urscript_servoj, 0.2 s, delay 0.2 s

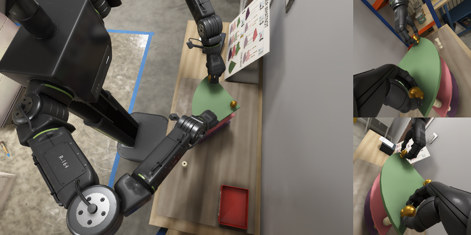R joints 99 43 -117 108 82 -34 14, 504 -88 264, -1 -2 -100, 57 82 -2, 19, tips 12 22 104, 20 54 105, 5 54 106, -8 34 50, -18 33 46. L joints 96 48 -112 105 96 -37 -12, 509 121 264, 0 2 -100, -44 90 2, 20, tips 13 -23 105, 20 -55 105, 6 -55 105, -8 -34 50, -18 -33 45. Torso joints 922. Base. Camera 491 -308 941, -14 32 -94, 98 17 -8
servoj([1.7365, 0.7538, -2.0374, 1.8873, 1.4227, -0.5848, 0.2403]) # right
rq_move(193) # right
set_thumb([0.012, 0.022, 0.104]) # right
set_index([0.020, 0.054, 0.105]) # right
set_middle([0.005, 0.054, 0.106]) # right
set_ring([-0.008, 0.034, 0.050]) # right
set_little([-0.018, 0.033, 0.046]) # right
servoj([1.6749, 0.8388, -1.9567, 1.8240, 1.6818, -0.6372, -0.2144]) # left
rq_move(193) # left
set_thumb([0.013, -0.023, 0.105]) # left
set_index([0.020, -0.055, 0.105]) # left
set_middle([0.006, -0.055, 0.105]) # left
set_ring([-0.008, -0.034, 0.050]) # left
set_little([-0.018, -0.033, 0.045]) # left
set_torso([0.922])
set_base([0.000, 0.000, 0.0000])

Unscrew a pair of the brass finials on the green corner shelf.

servoj([1.5109, 0.6341, -1.7403, 1.4726, 2.1579, -1.0771, -1.2548]) # right
rq_move(240) # right
set_thumb([0.012, 0.032, 0.101]) # right
set_index([0.019, 0.047, 0.103]) # right
set_middle([0.005, 0.046, 0.102]) # right
set_ring([-0.009, 0.034, 0.048]) # right
set_little([-0.018, 0.034, 0.043]) # right
servoj([1.6092, 0.7831, -1.8911, 2.0356, 0.8141, -1.0537, 1.3300]) # left
rq_move(240) # left
set_thumb([0.014, -0.036, 0.101]) # left
set_index([0.019, -0.051, 0.104]) # left
set_middle([0.005, -0.051, 0.103]) # left
set_ring([-0.008, -0.035, 0.048]) # left
set_little([-0.018, -0.034, 0.044]) # left
set_torso([0.924])
set_base([0.000, 0.000, 0.0001])
